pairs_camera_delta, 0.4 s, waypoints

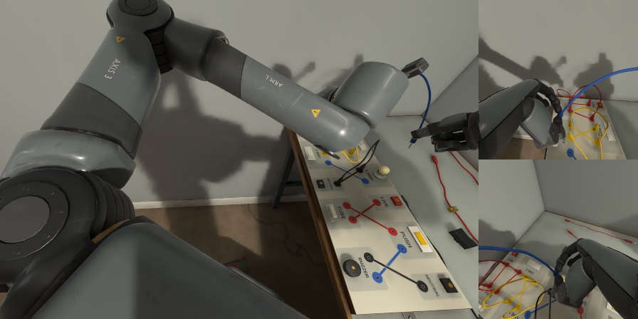R 420 -54 432, -41 13 90, 91 8 40, 0, tips 17 34 108, 25 55 109, 6 45 63, -14 43 56. L 254 -110 469, 54 33 78, 43 68 -59, 0, tips 17 -34 108, 25 -55 109, 6 -45 64, -14 -43 56. Base. Head 28 52. Camera 1331, -2 -61 -79

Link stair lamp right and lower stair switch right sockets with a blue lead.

R: position x=+27 y=-1 z=+61 rotation rx=+2.9 ry=-11.7 rz=-10.9 thumb thumb_x=+2 thumb_y=+10 thumb_z=-5 index index_x=-1 index_y=-10 index_z=-6 middle middle_x=+0 middle_y=+0 middle_z=+0 ring ring_x=+0 ring_y=+0 ring_z=+0 | L: position x=+21 y=+24 z=+19 rotation rx=+3.0 ry=+7.1 rz=-3.3 grip=+1 thumb thumb_x=+1 thumb_y=-5 thumb_z=-2 index index_x=-1 index_y=+5 index_z=-3 middle middle_x=+0 middle_y=+0 middle_z=+0 ring ring_x=+0 ring_y=+0 ring_z=+0 | base forward=+0 left=+0 turn_left=+0.0 | head pan=-0.2 tilt=+0.0
